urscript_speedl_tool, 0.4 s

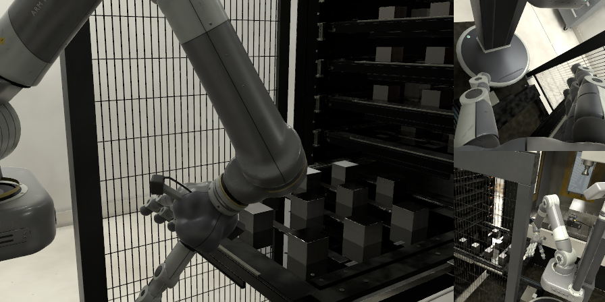R -119 339 695, -65 68 35, 5 -42 91, 152, tips 0 -92 176, 30 90 178, 0 90 178, -30 90 178. Camera 1131, 0 23 97, 100 0 0

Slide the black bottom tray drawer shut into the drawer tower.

speedl(in_tool([-0.052, -0.028, 0.067, -0.52, -0.41, 0.27]), a=5)
rq_move(0)
set_thumb([0.000, 0.000, 0.000])
set_index([0.000, 0.000, 0.000])
set_middle([0.000, 0.000, 0.000])
set_ring([0.000, 0.000, 0.000])
